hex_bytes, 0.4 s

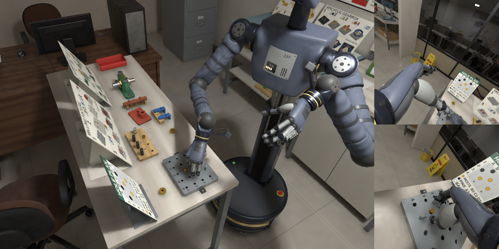R 76 941 731, -1 100 -3, -38 -3 -92, 29, tips 15 25 124, 24 69 125, 6 69 125, -10 40 60, -22 40 55. L 261 558 612, -82 56 13, 16 1 99, 96, tips 15 12 123, 21 -106 124, 4 -106 125, -13 -107 122, -28 -104 102. Camera 995, 2 68 73, 100 -3 0

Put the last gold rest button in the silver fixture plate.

6FD7B778380C7F8956B2C7FC80D8048008008008008008008018018247FA7F8820800800800800800800000800800800800800800800800800800800800800800800
